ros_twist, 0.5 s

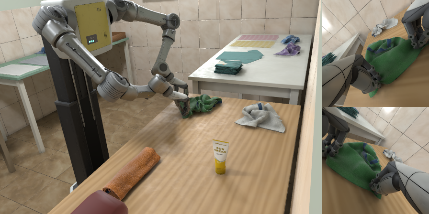R 491 180 20, 7 5 -100, 86 50 9, 0, tips 19 53 133, 28 57 137, 5 46 130, -11 54 132. L 411 343 20, 3 1 -100, -94 -35 -3, 0, tips 17 -40 135, 26 -56 136, 7 -54 136, -11 -51 131. Base. Camera 1066 -1055 686, -46 79 -42, 88 46 -9

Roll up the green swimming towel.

right_twist: {linear: {x: 0.000, y: 0.001, z: 0.021}, angular: {x: 0.00, y: 0.00, z: 0.00}}
right_gripper: {position: 0.033}
right_thumb: {thumb_x: -0.010, thumb_y: -0.072, thumb_z: 0.017}
right_index: {index_x: 0.003, index_y: 0.052, index_z: 0.007}
right_middle: {middle_x: 0.001, middle_y: 0.039, middle_z: 0.005}
right_ring: {ring_x: 0.000, ring_y: 0.031, ring_z: -0.002}
left_twist: {linear: {x: 0.000, y: 0.000, z: 0.000}, angular: {x: 0.00, y: 0.00, z: 0.00}}
left_gripper: {position: 0.000}
left_thumb: {thumb_x: 0.000, thumb_y: 0.000, thumb_z: 0.000}
left_index: {index_x: 0.000, index_y: 0.000, index_z: 0.000}
left_middle: {middle_x: 0.000, middle_y: 0.000, middle_z: 0.000}
left_ring: {ring_x: 0.000, ring_y: 0.000, ring_z: 0.000}
cmd_vel: {linear: {x: 0.000, y: 0.000}, angular: {z: 0.000}}
